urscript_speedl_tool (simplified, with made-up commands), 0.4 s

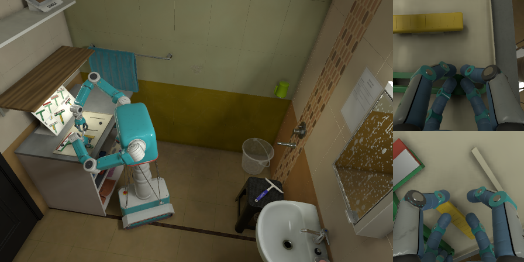R -854 1481 1544, -1 100 0, 100 1 -1, 34, tips 0 -24 123, 24 0 123, 0 23 123, -24 0 123. L -772 1504 1410, 8 82 57, 79 -40 46, 12, tips 0 13 123, 13 0 123, 0 -13 123, -13 0 123. Base. Camera 1541, 5 68 73, 100 -7 0

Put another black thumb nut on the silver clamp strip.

right: speedl(in_tool([0.140, 0.101, 0.005, -0.01, 0.00, -0.60]), a=5)
right: rq_move(185)
right: set_thumb([0.000, 0.000, 0.000])
right: set_index([0.000, 0.000, 0.000])
right: set_middle([0.000, 0.000, 0.000])
right: set_ring([0.000, 0.000, 0.000])
left: speedl(in_tool([0.000, 0.000, 0.000, 0.00, 0.00, 0.00]), a=5)
left: rq_move(224)
left: set_thumb([0.000, 0.000, 0.000])
left: set_index([0.000, 0.000, 0.000])
left: set_middle([0.000, 0.000, 0.000])
left: set_ring([0.000, 0.000, 0.000])
set_base([0.000, 0.000, 0.000])
